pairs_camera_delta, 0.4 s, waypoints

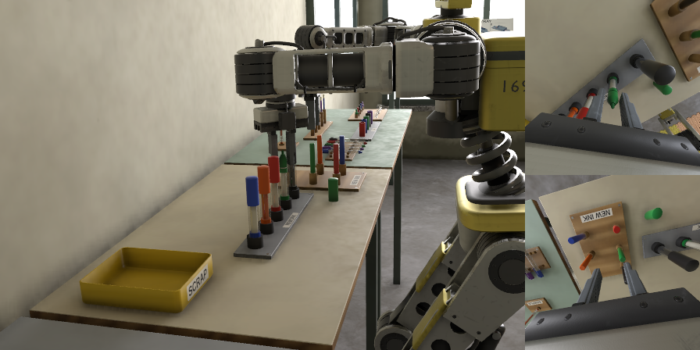R 128 -132 1520, 5 96 28, -28 28 -92, 40. L 45 -33 1346, 5 96 27, 93 -14 33, 27. Base. Camera 464, -5 -96 -28

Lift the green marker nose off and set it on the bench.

R: rotation rx=+0.0 ry=+0.1 rz=+0.0 | L: position x=+0 y=+0 z=+0 rotation rx=+2.5 ry=+53.0 rz=+14.8 | base forward=+0 left=+0 turn_left=+0.0
